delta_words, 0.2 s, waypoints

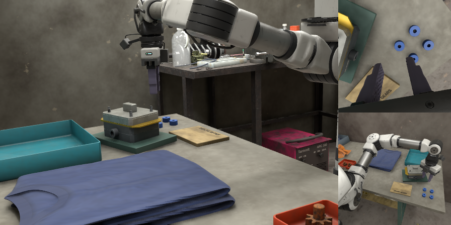R -53 208 1258, 0 100 0, 14 0 99, 37. Base. Camera 328, -1 22 98, 100 6 0

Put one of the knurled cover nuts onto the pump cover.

R right 4 down 37 away 10 ccw 10 B500500500
